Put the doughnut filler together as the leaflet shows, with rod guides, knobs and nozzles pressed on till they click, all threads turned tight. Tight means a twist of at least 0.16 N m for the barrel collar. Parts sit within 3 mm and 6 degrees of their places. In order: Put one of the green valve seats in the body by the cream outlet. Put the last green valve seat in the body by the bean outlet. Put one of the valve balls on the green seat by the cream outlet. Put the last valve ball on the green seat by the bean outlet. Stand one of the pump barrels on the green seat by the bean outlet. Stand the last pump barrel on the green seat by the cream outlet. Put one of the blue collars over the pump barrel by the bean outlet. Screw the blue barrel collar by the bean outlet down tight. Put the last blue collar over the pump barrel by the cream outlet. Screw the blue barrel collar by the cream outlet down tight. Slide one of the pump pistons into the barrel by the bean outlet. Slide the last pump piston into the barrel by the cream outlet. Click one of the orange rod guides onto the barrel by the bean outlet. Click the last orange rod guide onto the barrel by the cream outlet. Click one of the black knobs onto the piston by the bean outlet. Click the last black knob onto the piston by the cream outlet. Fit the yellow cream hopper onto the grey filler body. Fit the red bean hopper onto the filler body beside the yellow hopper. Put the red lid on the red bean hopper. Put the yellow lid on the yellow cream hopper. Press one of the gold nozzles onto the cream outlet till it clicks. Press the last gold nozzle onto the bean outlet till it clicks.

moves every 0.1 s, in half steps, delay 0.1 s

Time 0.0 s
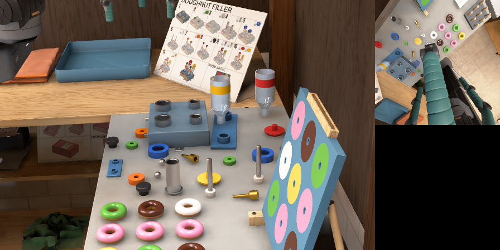C524 R474581572500600500503500400128e418509592

hold
R500504500
R500518500e500518500
R500534500e500536500
R500544500e500542500
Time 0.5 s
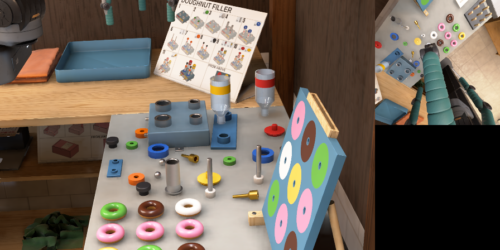C524 R474584572500600500503500400128e418510592

R500550500e500540500
R500548500e500540500
R500542500e500540500
R500538500e500540500
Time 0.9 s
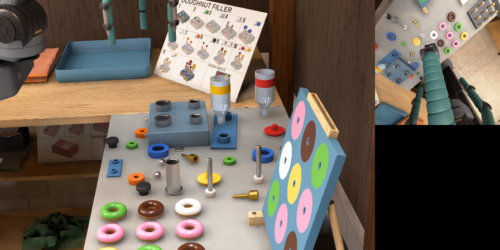C524 R474594572500600500503500400128e418520592

R500538500e500540500
R500536500e500540500
R500526500e500540500
Re500524500
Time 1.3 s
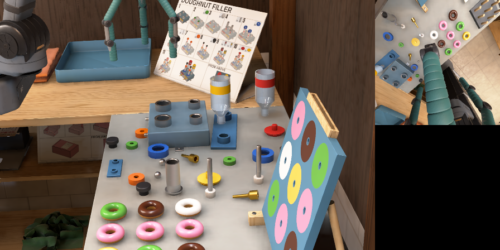C524 R474602572500600500503500400128e418529592

R500502500
hold
hold
hold
R513514513500492500460
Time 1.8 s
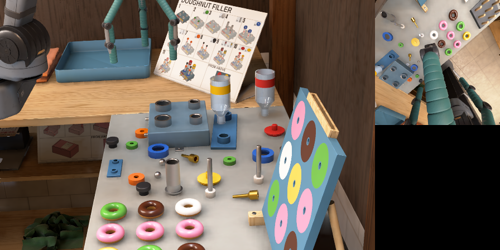C524 R474603572500600500503500400128e418532592

R527530525500484500460
R544548538500474500460
R556560548500468500460
R562562553500464500460
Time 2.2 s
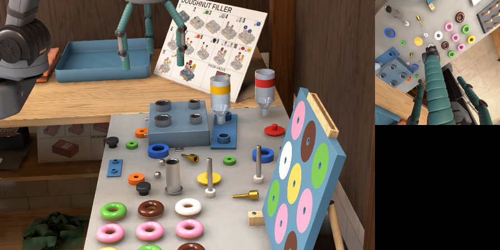C524 R479609577500600500515500401114e423533594

R562562553500464498460
R562564553500464498460
R562564551500464498460
R562564551500464498467
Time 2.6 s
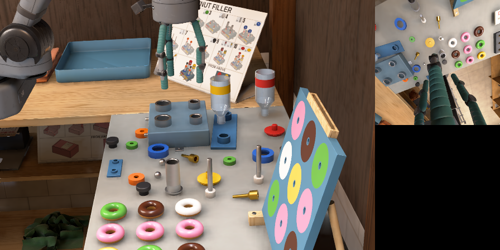C524 R493623589499600500541500409078e436537597

R562562553500464498500
R562562553500464498500
R562564551500464498500
R560566551500466498500
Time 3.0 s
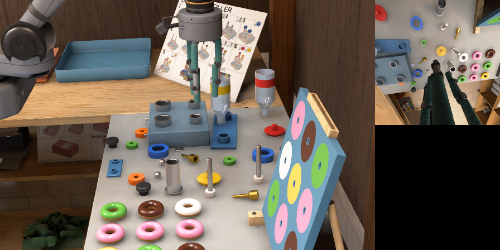C524 R506637600499600500564501423045e450546603

R558570549500468496500
R545582536500474496500
R531592525500482498500
R521598513500490498500
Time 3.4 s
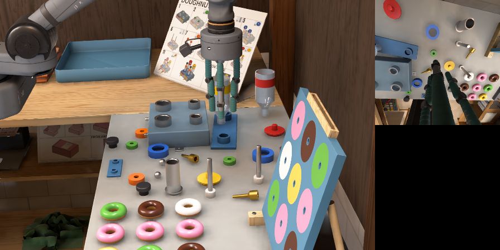C524 R517654611499600499580500441045e463558609

R512598507502494498500
R506580502
R504554500
R502526500
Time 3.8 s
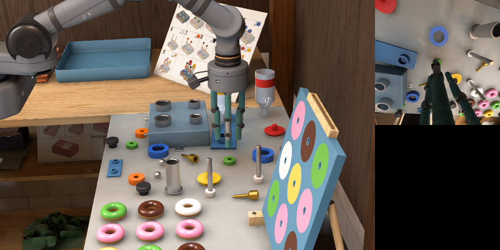C524 R520674613499600500584501445045e470570610

hold
hold
hold
hold
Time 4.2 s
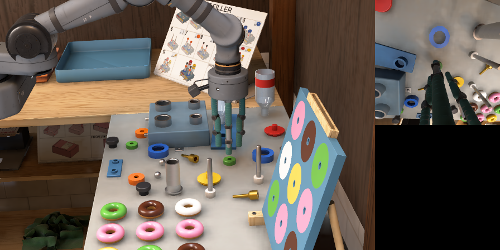C524 R520677613500600500584500445045e471572610

R500518498
R500536498
R502542498
R502538500
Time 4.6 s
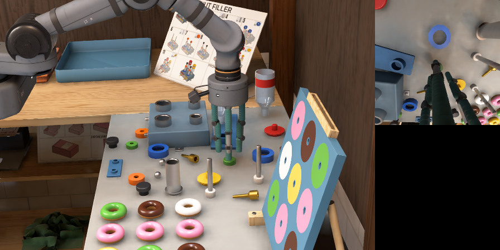C524 R520682612500600500584500445045e472574610

R500522500
hold
hold
R500500500500500500481
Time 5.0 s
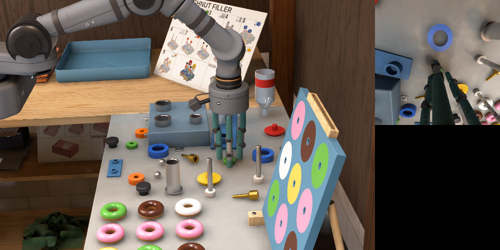C524 R521686612500600500584500445045e473578610

hold
hold
hold
hold
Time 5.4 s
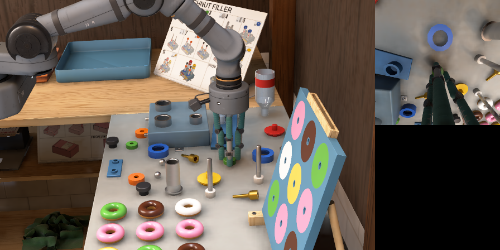C524 R521686612500600500584500445031e473578610

hold
R500496502500500500494
R498474502
R494450506
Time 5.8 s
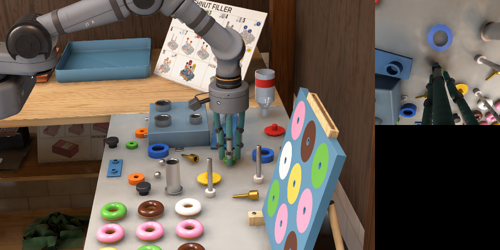C524 R521685613500600500584500445031e473578610

R477432519
R458424534
R440440553
R425464565
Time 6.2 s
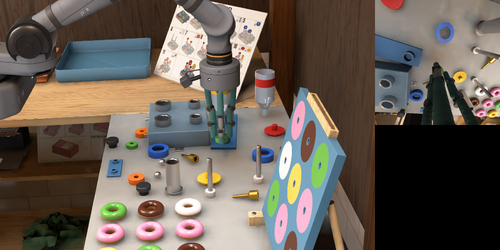C524 R514670618501600500584499445031e467565612

R421478571
R419482573
R419482573500500502500
R419482573
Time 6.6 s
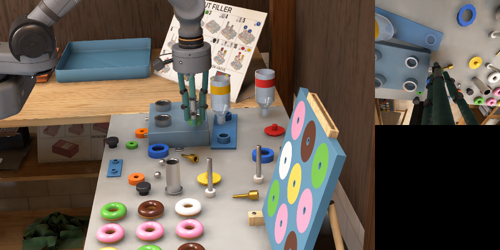C524 R497665634501600500584499445031e456552621

R419482571
R423486569
R444502550
R467518529
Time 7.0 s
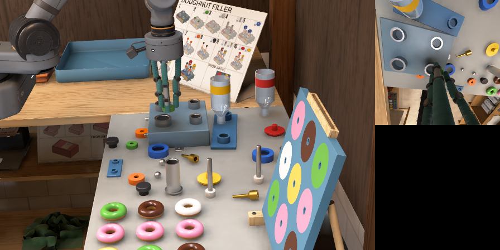C524 R479662649501600500584499445031e445544630

R487516511
R498506504
hold
hold
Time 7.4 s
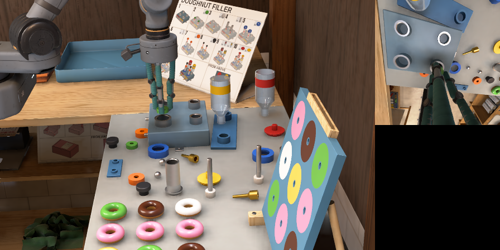C524 R477665651500600500584500445031e445544633

R500514500
R500526498
R500526498
R500518500
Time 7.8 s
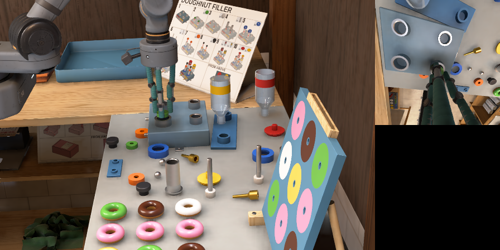C524 R477668651500600500584500445031e446546634

R500508500
R498502500
hold
hold
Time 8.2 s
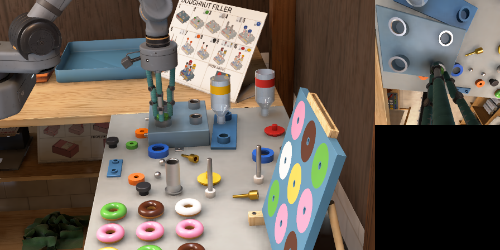C524 R476670651500600500584500445031e448547635

R502500500500500500512
hold
R500500500
hold
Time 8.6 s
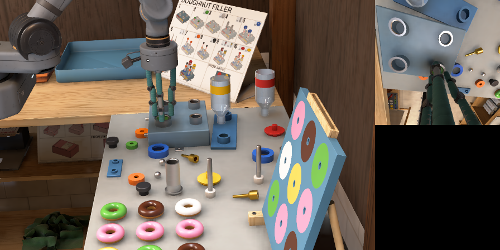C524 R477670651500600500584500445041e448547635

hold
hold
R498478500500498500500
R496458498500494500500
R486458493500482500503
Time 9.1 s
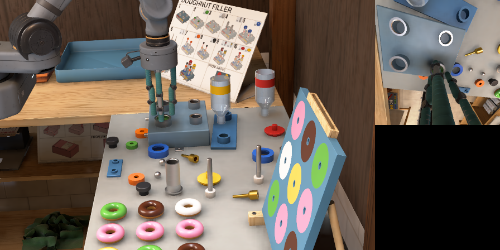C524 R476668651500600500584500446043e446546634

R476474489500470500500
R470492489500466500500
R470502489500464500500
R472506489498464502500
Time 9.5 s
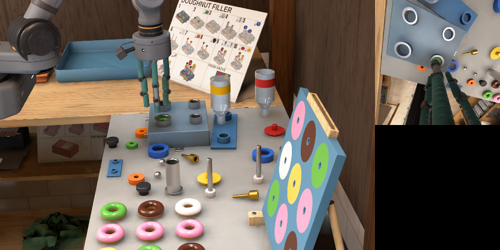C524 R472662649500600500593500463046e440541631

R472508489498464502500
R470508489500464500500
R471508487500464500500
R471506487500466502500
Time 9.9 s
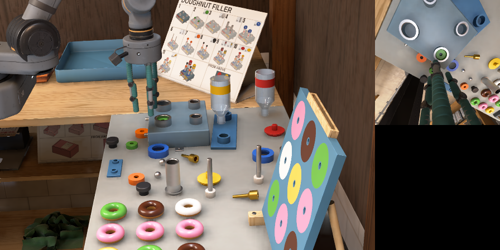C524 R465664647500600500600499490046e438540629

R470506489500466502500e487500485
R472508491500464500500e486500489
R473512487500466500500
R474534489500468502500
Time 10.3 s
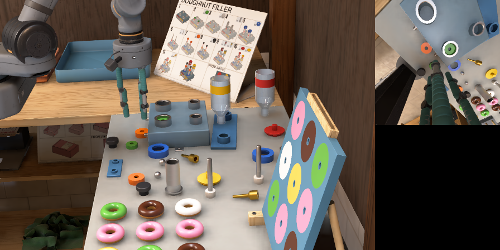C524 R459665644501600499598500518046e435540627

R478558491500472502500e525536513
R486560495500484500500
R492548498502494500500
R498526500
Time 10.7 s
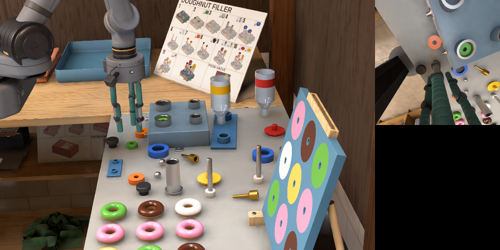C524 R455676642500600499593500537046e439546630

hold
hold
hold
R500516500
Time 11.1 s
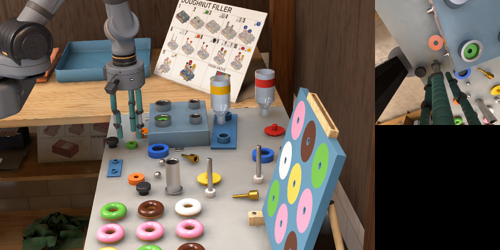C524 R454679642500600500593500538046e441548631

R500530500e512530507
R500534500e512530509
R500530498
R500518500
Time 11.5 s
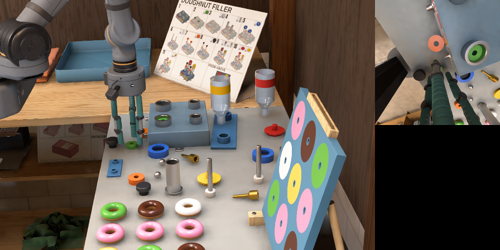C524 R454684642500600500593500538046e444553633

hold
hold
hold
R500500500500500500480
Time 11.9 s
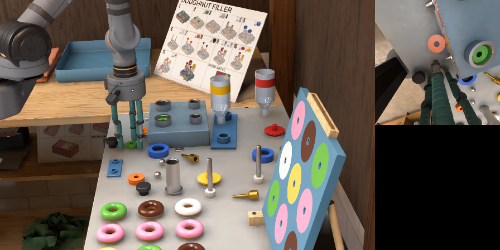C524 R454686642500600500593500538046e445555634

hold
hold
hold
hold
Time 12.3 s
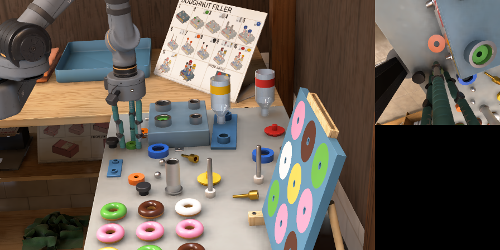C524 R454686642500600500593500538032e445555634

hold
R500496500500500500494
R500478500e483486485
R502454500
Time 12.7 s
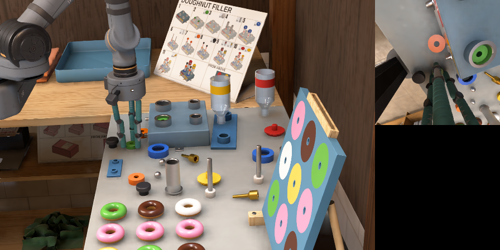C524 R454686642500600500593500538031e445554634

R502426504500498500500
R505412512500492500500
R513424527498482502500
R522446539498474502500
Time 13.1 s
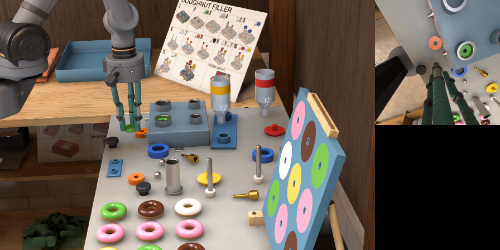C524 R455671643501600500592499540031e436544627

R530470549500468500500
R532488553500464500500
R532496553500464500500
R532496551500464500500
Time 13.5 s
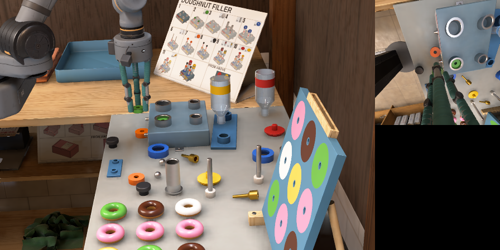C524 R461663653500600500580500560031e434542630

R530496551500466498500
R530496553502466498500
R530494553502464500500
R532494551500464500500
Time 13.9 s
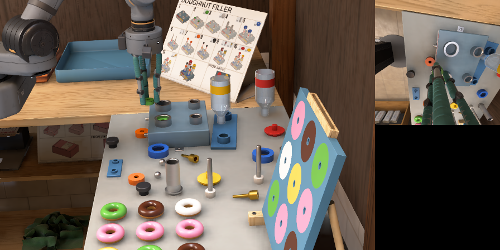C524 R467662664500600500561500579031e438545638

R532496551500466498500
R530498549500468498500
R521512535500476500500
R511524520502486500500
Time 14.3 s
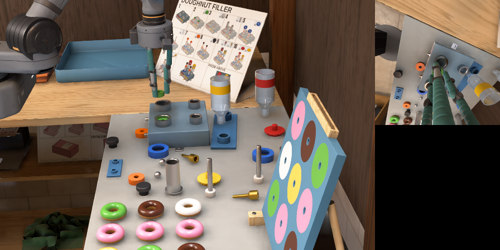C524 R474661676500600499537501593031e442549645

R506518508502494498500
R502504502
hold
hold
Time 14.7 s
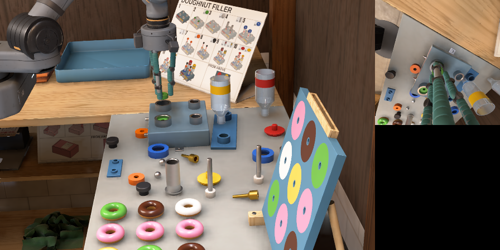C524 R476665679500600500531500595031e444551648

R500514500
R502526500
R502526500
R500516500
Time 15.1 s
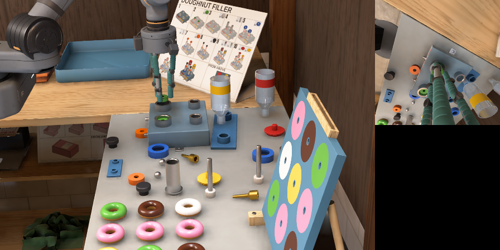C524 R476668679500600500531500595031e445553649

R498508498
hold
hold
hold
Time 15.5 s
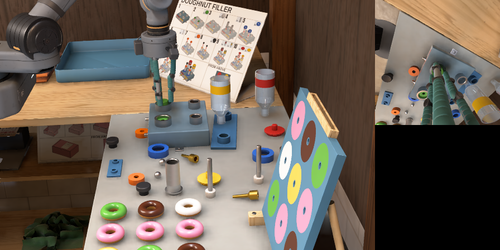C524 R476670678500600500531500595031e446554649

R500500502500498502512
hold
R500500500500500500500
hold
hold
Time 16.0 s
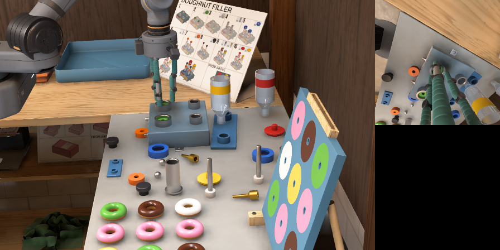C524 R476670679500600500531500595043e446554650

hold
hold
hold
R500478498500502500500
R500456492500506500500
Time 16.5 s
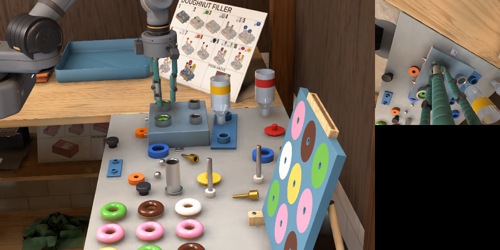C524 R476669679500600500531500595043e446554649

R501458476500518500500
R500472460500530500500
R500486454500536500500
R500498456500536500500
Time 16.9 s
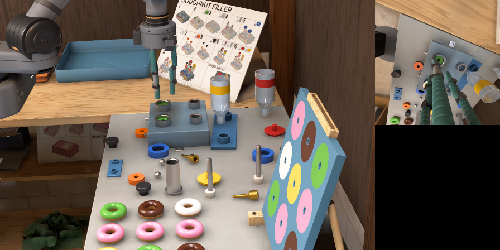C524 R476661672500600500547500589043e443549644

R500504456500536500500
R500504456498536502500
R500502454498536502500
R500502454500536500500
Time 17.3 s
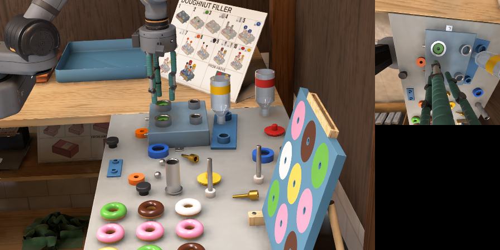C524 R476662662500600500569500572043e443547637

R500502456500536500500
R500502456500536500500
R500504454498536500500
R500504454498536500500
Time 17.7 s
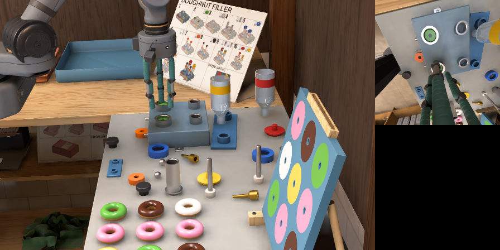C524 R476662652500600500587500550043e442545631

R500502454500536500500
R502502456500534500500
R500504456500536500500
R500504456500536500500
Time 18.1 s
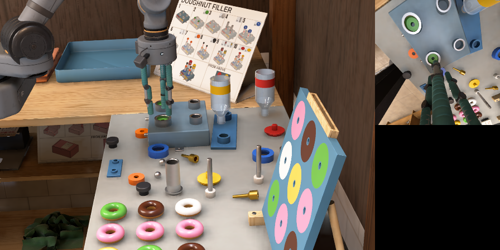C524 R476663642500600500597500524043e442544625

R500502454500536500500
R500502454500536500500
R500504456498536500500
R500502456498534500500
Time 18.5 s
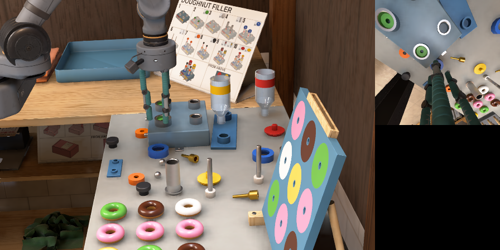C524 R476664632500600500600500496043e442544618

R500502456500534500500
R500504454500536500500
R500504456500536500500
R500510456500536500500
